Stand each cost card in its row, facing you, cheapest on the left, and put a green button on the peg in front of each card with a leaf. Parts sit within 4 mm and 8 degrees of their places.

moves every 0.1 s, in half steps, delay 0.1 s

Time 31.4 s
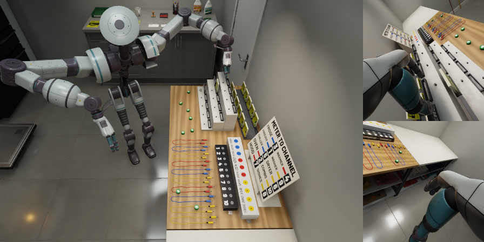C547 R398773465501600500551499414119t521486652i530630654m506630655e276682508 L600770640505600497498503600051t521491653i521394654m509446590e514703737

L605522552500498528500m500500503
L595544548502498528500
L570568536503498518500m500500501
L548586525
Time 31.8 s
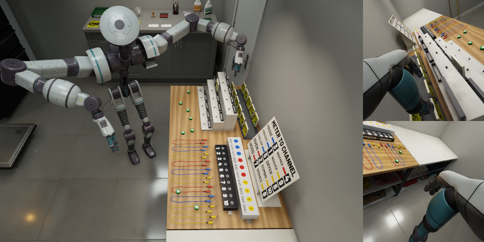C547 R398774465501600500551500414119t521486652i530630654m506630655e276682508 L618780649486599497496503600050t521490653i521394654m509446593e529711726

L525594514
L509594507
L502590502
L500580500
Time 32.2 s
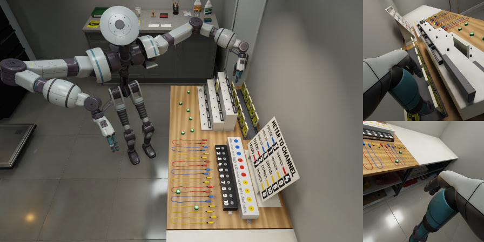C547 R398773465501600500551499414119t521486652i530630654m506630655e276682508 L621798650486599497496502600050t521490653i521394654m509446593e533715722

L500550500
hold
hold
L498498500500500500500
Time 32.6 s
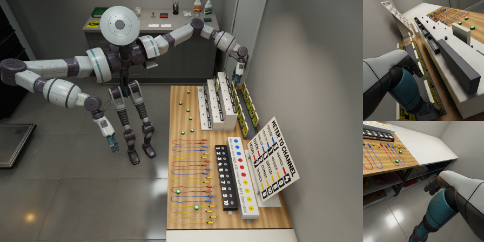C547 R398773465501600500551500414119t521486652i530630654m506630655e276682508 L621802650487599498496502600050t521490653i521394654m509446593e534716721

L500500500
hold
L500512500
L496528503
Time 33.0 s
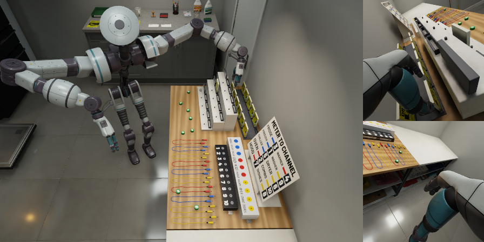C547 R398774465501600500551500414119t521486652i530630654m506630655e276682508 L621804651487599498496502600050t521490653i521394654m509446593e534716721

L494536503500498500500
L498528502
L500516500
hold
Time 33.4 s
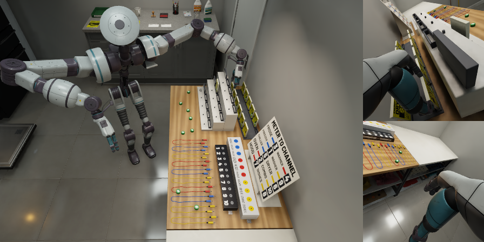C547 R398773465501600500551500414119t521486652i530630654m506630655e276682508 L620809651486599497495502600050t521490653i521394654m509446593e535717720

hold
hold
Lt500496500i500504500
Lt500494500i500505500
Li500505500
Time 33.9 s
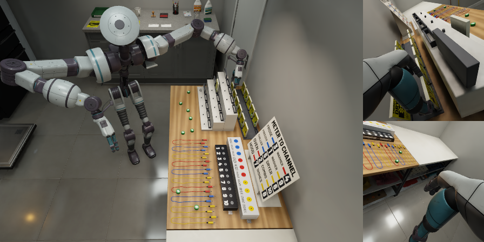C547 R398773465501600500551500414119t521486652i530630654m506630655e276682508 L620809651487599497495502600046t521488653i521396654m509446593e535717720

Lt500497500
Lt501490500i502510500m500500497
Lt501483499i502517499m500501496
Lt501480498i502520498
Lt501480498i502520498m500500496
Lt501480498i502520498m500500496
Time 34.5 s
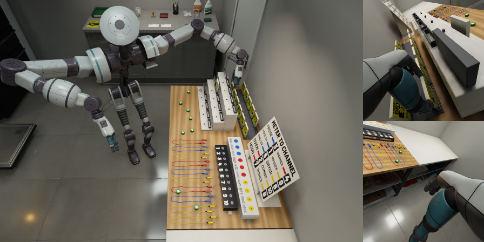C547 R398774465501600500551500414119t521486652i530630654m506630655e276682508 L620809651487599497495502600044t521486653i521398654m509447589e535717720

Lm500500496
Lm500500496
hold
L500484500m500500496
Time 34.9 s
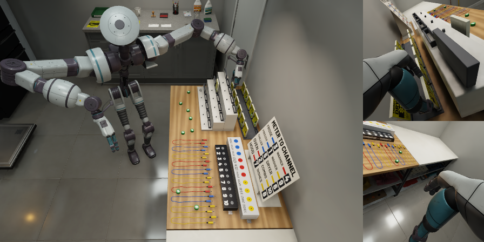C547 R398773465501600500551500414119t521486652i530630654m506630655e276682508 L620809651487599497495502600044t521486653i521398654m509446584e535717720

L500454500
L500422500m500499497
L498400500
L498390500
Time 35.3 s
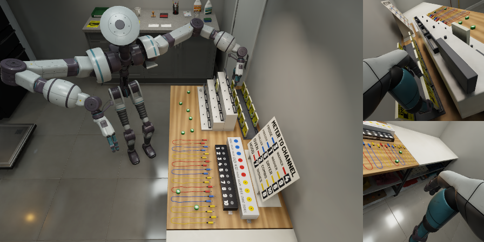C547 R398773465501600500551500414119t521486652i530630654m506630655e276682508 L620798651487599497495502600044t521486653i521398654m509446580e532714723

L498386500m500499498
L497388494
L492390489
L482398474
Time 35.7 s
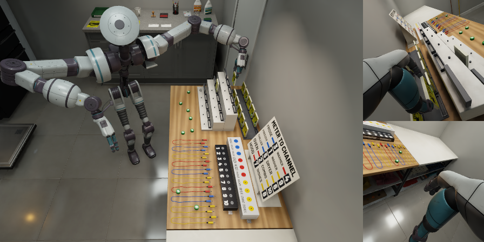C547 R398773465501600500551500414119t521486652i530630654m506630655e276682508 L619773650487599497495502600045t521486653i521398654m509444578e529710725

L468406461500502502500
L453424443
L442446428500502500500
L434466417
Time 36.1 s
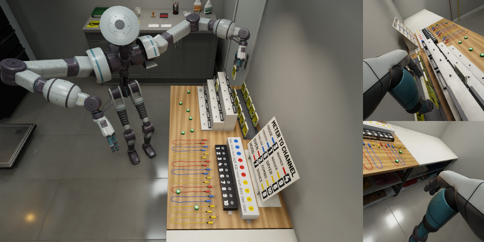C547 R398773465500600500551500414119t521486652i530630654m506630655e276682508 L613758642487599498496501600045t521486653i521398654m509444578e527706727

L432478413498502500500
L430486414
L432488413498504500500
L432494413
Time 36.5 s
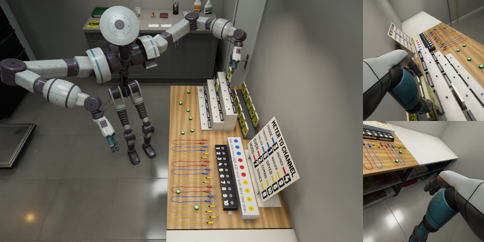C547 R398774465500600500551500414119t521486652i530630654m506630655e276682508 L599754625487599498497501600045t521486653i521398654m509444578e526705727

L432504413
L437526421498502502500
L447548433
L462568453
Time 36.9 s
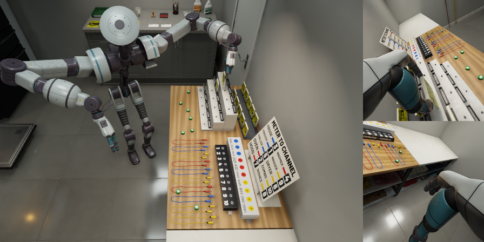C547 R398774465501600500551500414119t521486652i530630654m506630655e276682508 L584758607486599499499501600045t521486653i521398654m509444578e529705725

L478582473
L490584487
L497580496
L500558500
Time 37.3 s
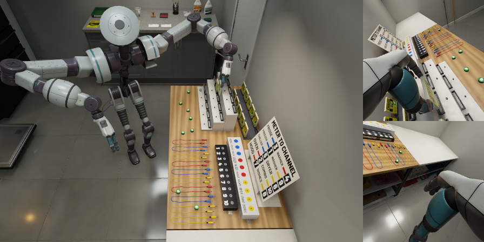C547 R398773465501600500551500414119t521486652i530630654m506630655e276682508 L581772603486599498499502600045t521486653i521398654m509444578e531706723

L500530500
hold
hold
hold
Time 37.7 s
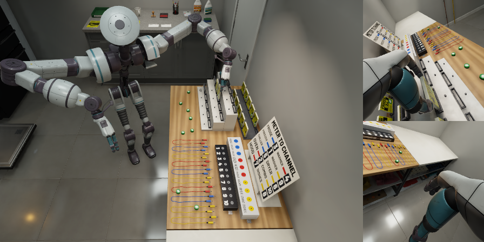C547 R398773465501600500551500414119t521486652i530630654m506630655e276682508 L581778603486599498499502600045t521486653i521398654m509444578e531706723

L500508500
L500518500500498500500
L500524500
L500524500
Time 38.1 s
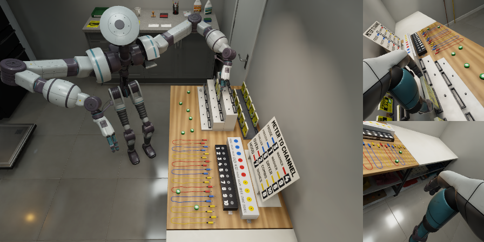C547 R398774465501600500551500414119t521486652i530630654m506630655e276682508 L581780603486599498498502600045t521486653i521398654m509444578e531706723

L500524500
L500520500
L500512500
hold
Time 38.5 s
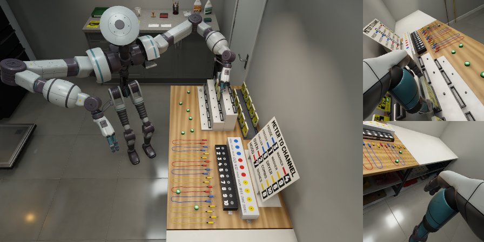C547 R398774465501600500551500414119t521486652i530630654m506630655e276682508 L581785603486599498498502600045t521486653i521398654m509444578e532707722

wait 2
L500500500t501490500i501510500
L500502500t500499500i500501500
Lt500501500i500499500
hold
L500498500t500501500i500499500
L500492500t500501500
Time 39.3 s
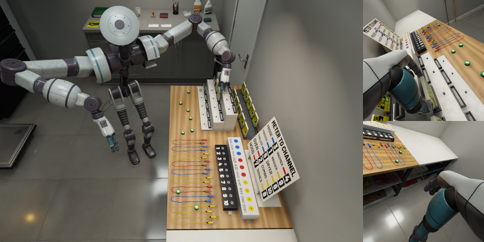C547 R398774465501600500551500414119t521486652i530630654m506630655e276682508 L581785603486599498498502600048t521488653i521396654m509444578e532707722

L502472500t500503500i500498500e497504505
L508454497500500498500i500498500
L529456489499500496500m500500502
L554474481501500494500m500501507
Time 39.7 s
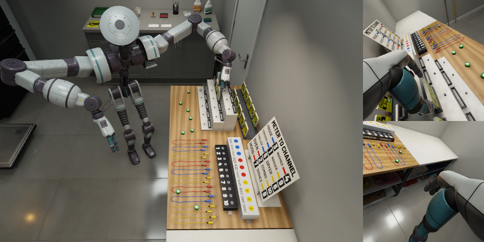C547 R398773465501600500551500414119t521486652i530630654m506630655e276682508 L582779603487599497498502600051t521490653i521394654m509444578e532708722

L584494471500500490500t500499500
L603504462500498488500m500500507
L613510458502498486500m500500507
L613510458502498486500m500500507
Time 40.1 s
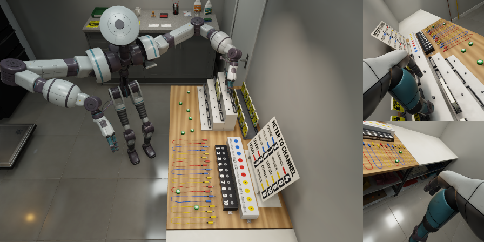C547 R398774465501600500551500414119t521486652i530630654m506630655e276682508 L599777596493600497498502600050t521490653i521393654m509445586e541714712

L613510460502498486500
L613510460500498484500m500500503
L613510460500498484500
L613516460501498484500
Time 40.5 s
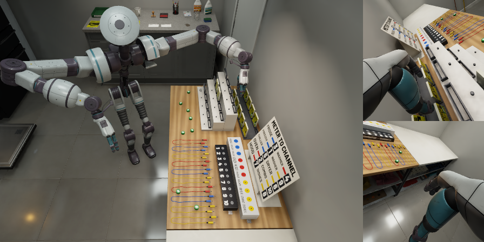C547 R398773465501600500551499414119t521486652i530630654m506630655e276682508 L625779587503600498497503600050t521490653i521393654m509446593e551724698

L609530461501498482500
L599548462501498482500
L579566472502498486500
L556578481
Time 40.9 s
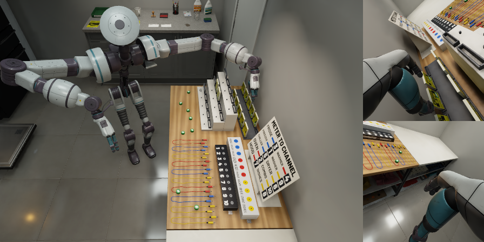C547 R398774465500600500551500414119t521486652i530630654m506630655e276682508 L643786580512599498496502600050t521490653i521393654m509446593e558734682

L533584489e507524469
L517578495
L508548499
hold
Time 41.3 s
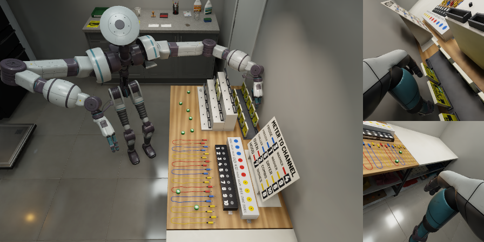C547 R398773465501600500551499414119t521486652i530630654m506630655e276682508 L650802578514599499496502600050t521490653i521393654m509446593e559738676

L500500500
hold
hold
L496518499
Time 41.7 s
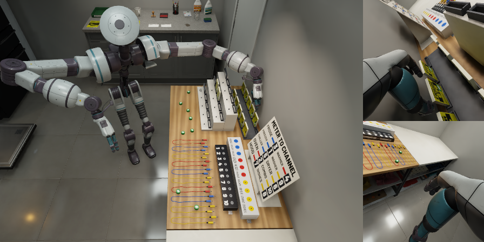C547 R398773465501600500551500414119t521486652i530630654m506630655e276682508 L650802578514599499496502600050t521490653i521393654m509446593e559738676

L494532499
L494534501
L498520500500500498500
hold
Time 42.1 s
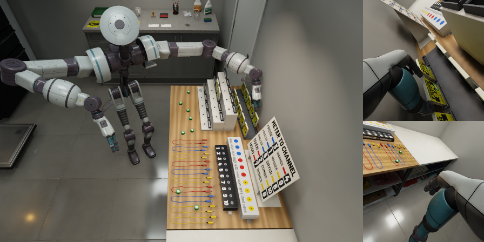C547 R398774465501600500551500414119t521486652i530630654m506630655e276682508 L649808578515599499496502600050t521490653i521393654m509446593e559739677

L500502500
hold
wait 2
Lt500497500i500504500
Lt500495500i500505500
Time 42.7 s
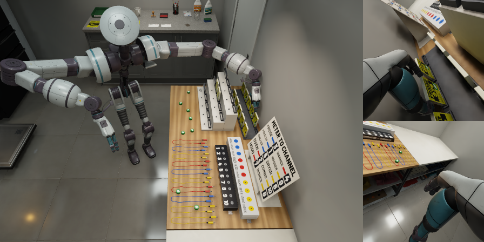C547 R398774465501600500551500414119t521486652i530630654m506630655e276682508 L649808578515599499496502600049t521490653i521394654m509446593e559739677

Li500505500
Lt500499500i500501500
Lt501493500i501508500m500500498
Lt501486499i502515499m500501496
Lt501480498i502520498
Lm500500496
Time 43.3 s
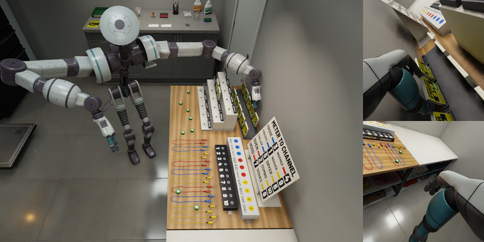C547 R398774465501600500551500414119t521486652i530630654m506630655e276682508 L649808578515599499496502600044t522487653i521398654m509446589e559739677

Lt501479498i502520498m500500496
Lm500500496
Lm500500496
Lm500500496
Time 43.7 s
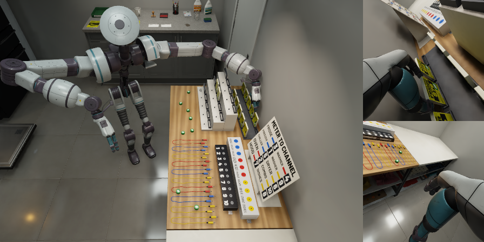C547 R398773465501600500551500414119t521486652i530630654m506630655e276682508 L649808578515599499496502600044t522487653i521398654m509446585e559739677

hold
Lm500500496
L500482500
L500450500
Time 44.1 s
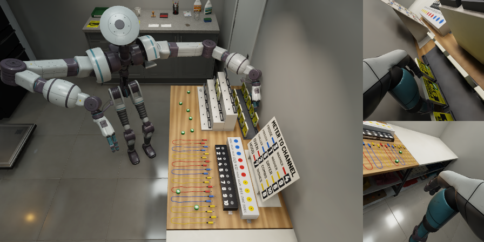C547 R398774465501600500551500414119t521486652i530630654m506630655e276682508 L649808578515599499496502600044t522487653i521398654m509446580e559739677

L500412500m500498498
L498388500
L498380502
L498378500
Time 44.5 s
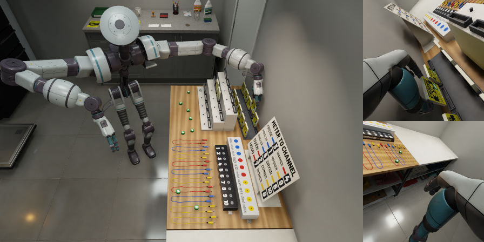C547 R398773465501600500551500414119t521486652i530630654m506630655e276682508 L649788578515599499496502600045t522487653i521398654m509444578e558735679

L494380499e505472495
L484380499
L462390500
L431408499
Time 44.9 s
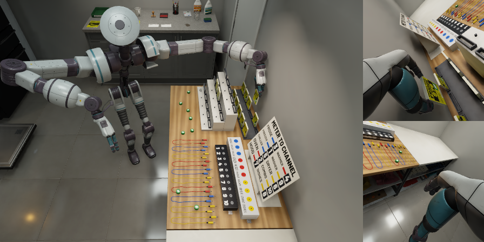C547 R398774465500600500551500414119t521486652i530630654m506630655e276682508 L645764578515599499496502600045t521487653i521398654m509444578e558730680

L407436498500502502500
L390462497
L382486496500502502500
L378500497
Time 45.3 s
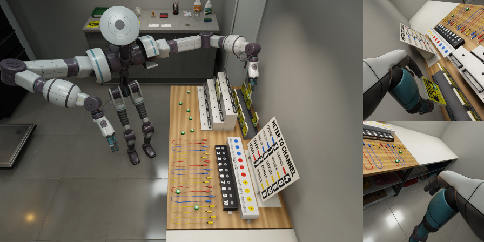C547 R398774465501600500551500414119t521486652i530630654m506630655e276682508 L625755578516599499497502600045t521487653i521398654m509444578e553725692

L378504495
L378506495498502502500
L376506495
L376506497498504502500
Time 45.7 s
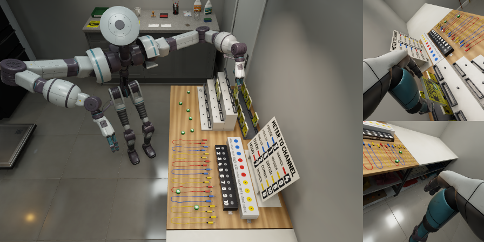C547 R398774465501600500551500414119t521486652i530630654m506630655e276682508 L600756577516599499497502600045t521487653i521398654m509444578e547720705

L376504497e470484543
L378506497
L382516494
L388536495500502502500
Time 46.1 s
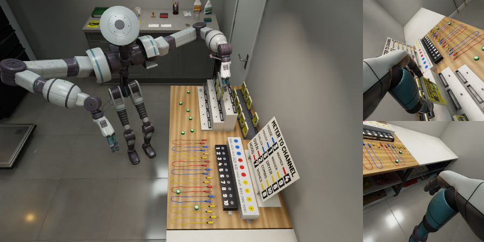C547 R398773465501600500551500414119t521486652i530630654m506630655e276682508 L573758577516599498498502600045t521487653i521398654m509444578e541716713

L404556495
L431574499
L457588499
L480596499
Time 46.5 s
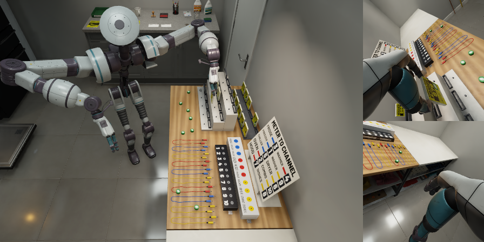C547 R398773465501600500551500414119t521486652i530630654m506630655e276682508 L560773576516599498499502600045t522487653i521398654m509444578e538714716

L492598499e504506497
L498598500
L498594500
L500588500
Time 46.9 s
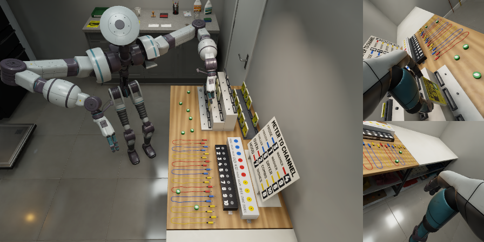C547 R398773465501600500551500414119t521486652i530630654m506630655e276682508 L560792576515599498499502600045t522487653i521398654m509444578e540715714

L500564500
L500532500
hold
hold
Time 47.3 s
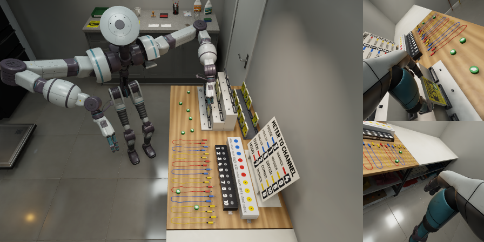C547 R398773465501600500551500414119t521486652i530630654m506630655e276682508 L560799576515599498499502600045t522487653i521398654m509444578e541715713

hold
L500500500
L500504500
L498510500
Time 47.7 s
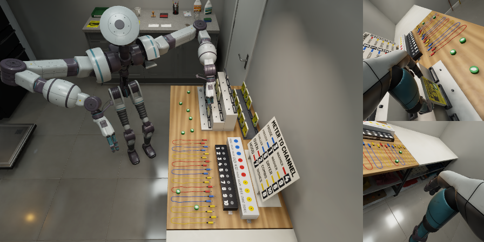C547 R398774465501600500551500414119t521486652i530630654m506630655e276682508 L560799577515599498499502600045t522487653i521398654m509444578e541715713

L498516500
L498522500
L500522500t500480498
L500522500
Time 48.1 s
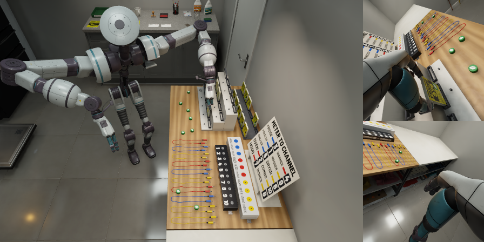C547 R398774465501600500551500414119t521486652i530630654m506630655e276682508 L559803577515599498499502600045t521487653i521398654m509444578e542716712

L500516500
hold
hold
hold
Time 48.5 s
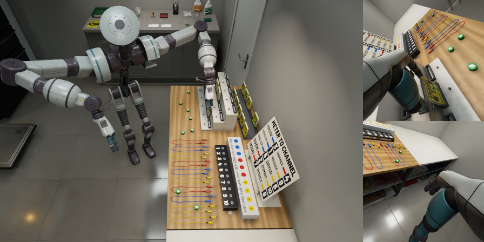C547 R398773465501600500551500414119t521486652i530630654m506630655e276682508 L560805577515599498499502600047t521488653i521397654m509444578e542716711

L500500500t500490500i501510500
L500502500t501500500i500501500
Lt500501500i500499500
hold
L500498500t500501500i500499500
L500492500i500499500
L500468500t500503500i500497500
L502440498
